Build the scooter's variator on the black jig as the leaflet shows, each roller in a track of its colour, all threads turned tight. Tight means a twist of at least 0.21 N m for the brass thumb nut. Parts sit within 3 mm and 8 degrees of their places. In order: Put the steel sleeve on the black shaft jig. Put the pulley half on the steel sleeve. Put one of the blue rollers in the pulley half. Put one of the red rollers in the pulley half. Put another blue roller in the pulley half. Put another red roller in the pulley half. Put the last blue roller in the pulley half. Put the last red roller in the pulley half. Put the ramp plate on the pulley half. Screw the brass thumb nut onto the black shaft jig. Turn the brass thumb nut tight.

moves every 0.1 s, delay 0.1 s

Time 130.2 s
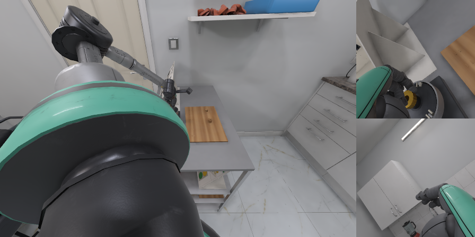C541 R638482227548496588580460454096t515488623i521606624m504606625r487607622l472604602e584580188 L489612405497600502499502400027t515480624i515419626m506457574r490460566l479461559e442509335 E563540

L491500489i499512499
L487499493
L486500496
L486500500i499499500
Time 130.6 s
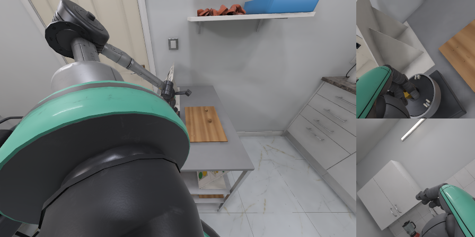C541 R638482227548496588580460454096t515488623i521606624m504606625r487607622l472604602e583580189 L487611401497600502499502400020t515480624i516433625m506457574r490460566l479461559e440507334 E563540

L487500503i499497500
L489501507i498494501
L491501510i498493501
L494501512i498490502
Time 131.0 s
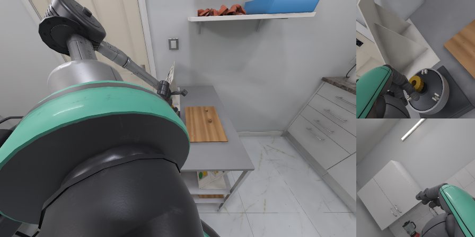C541 R638482227548496588580460454096t515488623i521606624m504606625r487607622l472604602e583580189 L483611402497600502499502400018t515480624i516436624m506457574r490460566l479461559e440505333 E563540

L498501513i498487502
L504502514i498485502e500508504
L509502512i499486501
L514501509i500489501
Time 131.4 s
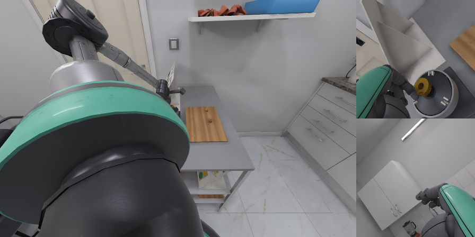C540 R638482227548496588580460454096t515488623i521606624m504606625r487607622l472604602e584580189 L481612406497600502500502400021t515480624i514430625m506457574r490460566l479461559e441507334 E563540

L515500505
L514499500i502501500
L512499496i501504500
L509500493i501506499
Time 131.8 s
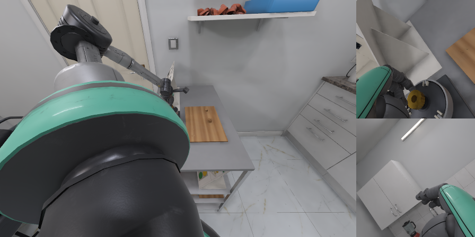C541 R638482227548496588580460454096t515488623i521606624m504606625r487607622l472604602e583579189 L486612408497600501499501400028t515480624i514418626m506457574r490460566l479461559e441509335 E563540

L507500491i501508499
L504500489i501510499
L501500488i500512499
L496500488i500513499
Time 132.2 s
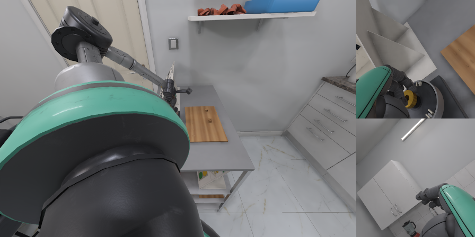C541 R638482227548496588580460455096t515488623i521606624m504606625r487607622l472604602e584579188 L489612405497600502499502400028t515480624i516418625m506457574r490460566l479461559e441510335 E563540

L491499489i499512499
L487499492i499508499
L486500496
L486501500i499500500
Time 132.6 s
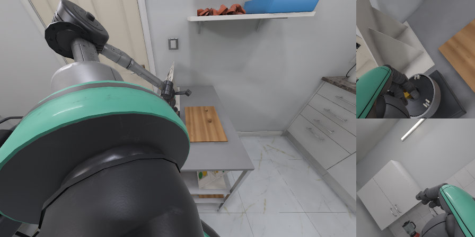C541 R638482227548496588580460454096t515488623i521606624m504606625r487607622l472604602e583579189 L487612401497600502499502400020t515480624i516433624m506457574r490460566l479461559e440507334 E563540

L487500503i498497501
L488500507i498494501
L491501510i498492502
L494501512i498490502
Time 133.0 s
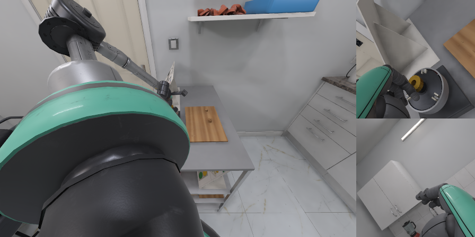C541 R638482227548496588580460454096t515488623i521606624m504606625r487607622l472604602e584579189 L482612402497600502499502400018t515480624i515436624m506457574r490460566l479461559e440505333 E563540

L498501513i498487502
L504501514i499486501
L509502512i499487501
L514501509i500490500
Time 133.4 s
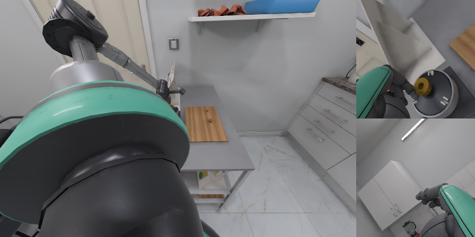C540 R638482227548496588580460454096t515488623i521606624m504606625r487607622l472604602e584579189 L481612406497600502500502400022t515480624i514429625m506457574r490460566l479461559e441507334 E563540

L514500506
L508499508i502501500
L501499512i501504500
L499499509i501506500
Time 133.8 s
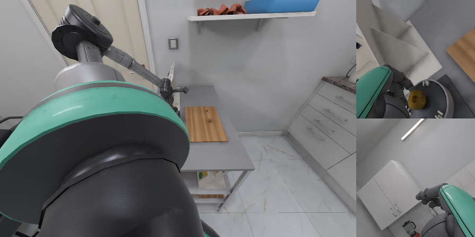C541 R638482227548496588580460454096t515488623i521606624m504606625r487607622l472604602e583579189 L485612409497600501499501400027t515480624i514419625m506457574r490460566l479461559e442509336 E563540

L499500504i500506500
hold
hold
L492499497
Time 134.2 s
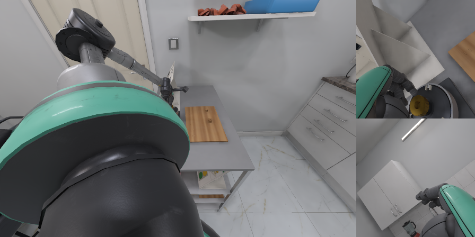C541 R638482227548496588580460454096t515488623i521606624m504606625r487607622l472604602e584579189 L485612412497600501499501400024t515480624i515425626m506457574r490460566l479461559e443511337 E563540

L485498493
L484498487
L488499482
L495500479
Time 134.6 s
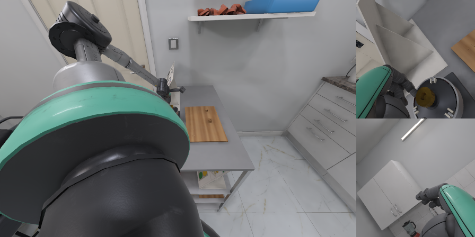C541 R638482227548496588580460454096t515488623i521606624m504606625r487607622l472604602e584579189 L480612409497600502499502400024t515480624i515426626m506457574r490460566l479461559e441507335 E563540

L503500479
L511500481
L514499487
L508500499
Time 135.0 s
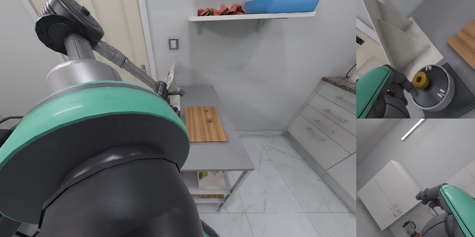C541 R638482227548496588580460454096t515488623i521606624m504606625r487607622l472604602e584579189 L480612400497600502499502400024t515480624i515426626m506457574r490460566l479461559e439504332 E563540

L499501511
L495501515i500499500
L495501515
L499501515i499490501
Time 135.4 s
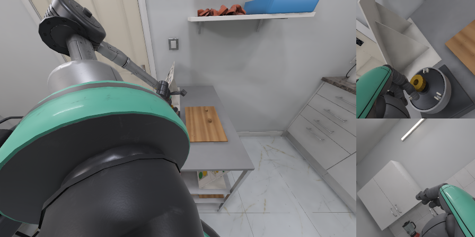C540 R638482227548496588580460454096t515488623i521606624m504606625r487607622l472604602e584579190 L481612402497600502499502400019t515480624i516435624m506457574r490460566l479461559e440505334 E563540

L504502515i499487502
L510502512i499486502
L515501509i500488501
L516500504
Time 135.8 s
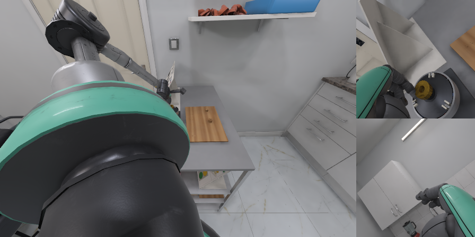C541 R638482227548496588580460454096t515488623i521606624m504606625r487607622l472604602e584579189 L482612407497600502500502400024t515480624i514425626m506457574r490460566l479461559e442507335 E563540

L515500499i502501500
L512499495i502504500
L510500492i501506500
L507500490i501508500
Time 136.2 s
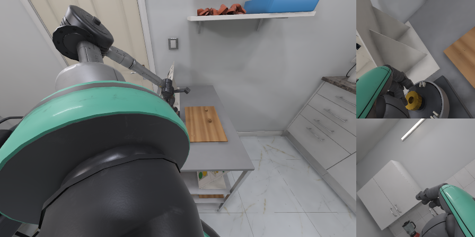C541 R638482227548496588580460454096t515488623i521606624m504606625r487607622l472604602e583579189 L487612407497600502499502400028t515480624i515418626m506457574r490460566l479461559e442509336 E563540

L503500488i500510499
L498500488i500512499
L494500488i500512499
L489500490i499510499
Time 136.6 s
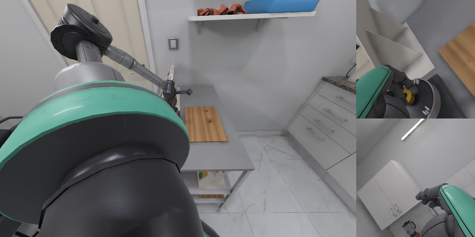C541 R638482227548496588580460454096t515488623i521606624m504606625r487607622l472604602e583579189 L489612403498600502499502400025t515480624i516422626m506457574r490460566l479461559e441509335 E563540

L486500494
L484500498
L485500502i499498500
L488500506i498496500
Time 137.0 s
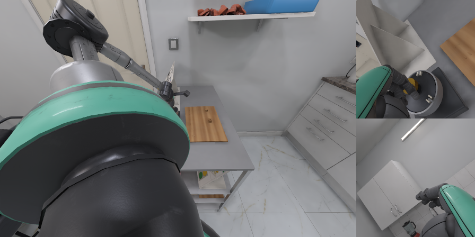C541 R638482227548496588580460454096t515488623i521606624m504606625r487607622l472604602e584579189 L485612401497600502499502400020t515480624i516434624m506457574r490460566l479461559e441506334 E563540

L491501510i498494501
L494501512i498491501
L497501513i499488502
L503501514i498486502
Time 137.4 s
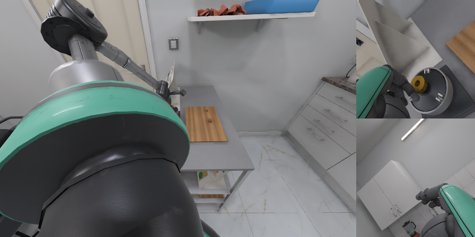C540 R638482227548496588580460454096t515488623i521606624m504606625r487607622l472604602e584579189 L481612403497600502499502400018t515480624i515437623m506457574r490460566l479461559e441505334 E563540

L509501513i499485502
L514501510i499488501
L516501505
L515500500i502500500
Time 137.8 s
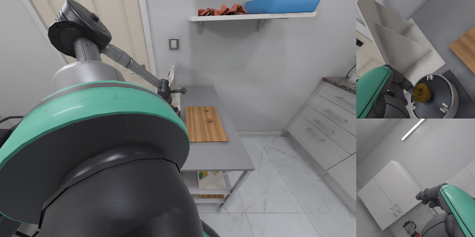C541 R638482227548496588580460454096t515488623i521606624m504606625r487607622l472604602e584579189 L483612408497600502500502400026t515480624i513420626m506457574r490460566l479461559e443508335 E563540

L512499496i502503500
L510499493i502506500
L507500490i501508500
L504500488i501510500
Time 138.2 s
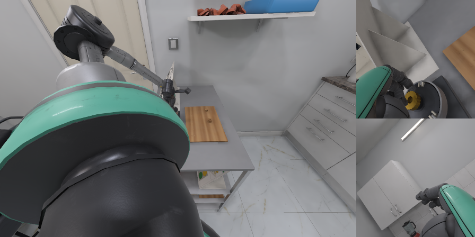C541 R638482227548496588580460454096t515488623i521606624m504606625r487607622l472604602e584579189 L488612407497600502499502400028t515480624i515417626m506457574r490460566l479461559e443509336 E563540

L500500488i500512500
L495500488i500513499
L490500489i499511499
L486500493i499507499
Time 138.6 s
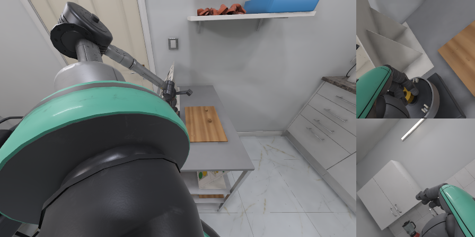C541 R638482227548496588580460454096t515488623i521606624m504606625r487607622l472604602e583579189 L489612402497600502499502400024t515480624i516426626m506457574r490460566l479461559e442508335 E563540

L485500497
L486500502i499499500
L487500505i498496500
L490500509i498494500
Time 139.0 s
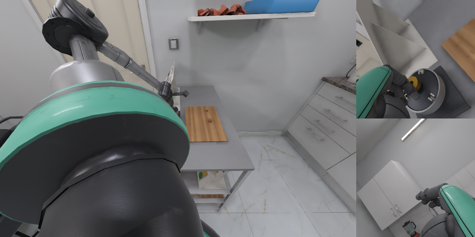C541 R638482227548496588580460454096t515488623i521606624m504606625r487607622l472604602e584579189 L484612401497600502499502400019t515480624i516435625m506457574r490460566l479461559e441505334 E563540

L493501511i498492501
L497501513i498489501
L502501514i498486502
L508501513i498485502
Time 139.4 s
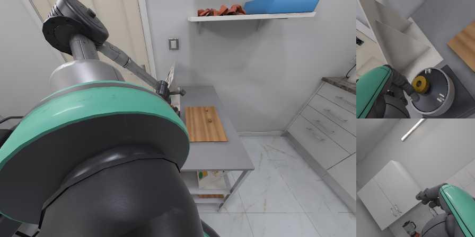C540 R638482227548496588580460454096t515488623i521606624m504606625r487607622l472604602e584579190 L481612404497600502500502400018t515480624i515437624m506457574r490460566l479461559e442505334 E563540

L512501511i499486502
L516501506i500492500
L516500502i501498500
L513499497i501502500
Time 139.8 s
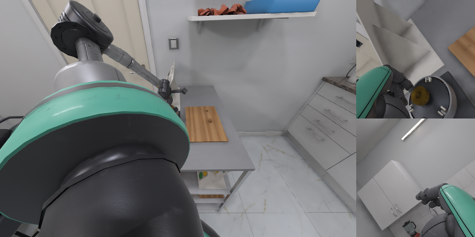C541 R638482227548496588580460455096t515488623i521606624m504606625r487607622l472604602e584579188 L484613408497600501500501400027t515480624i513418626m506457574r490460566l479461559e443508335 E563540

L511499494i501505500
L507500491i501507500
L506500490i501510500
L508500498i501512499
